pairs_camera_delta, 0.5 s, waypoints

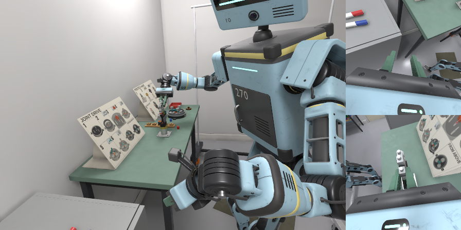R -68 -66 1271, -12 86 -49, -97 -1 23, 14. L 6 219 532, -41 53 74, 75 -27 61, 41. Base. Camera 1354, -7 -94 -33

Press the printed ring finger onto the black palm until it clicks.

R: position x=+1 y=+11 z=+4 rotation rx=-0.1 ry=-0.1 rz=-0.3 grip=-14 | L: position x=-1 y=+0 z=+0 | base forward=+0 left=+0 turn_left=+0.0
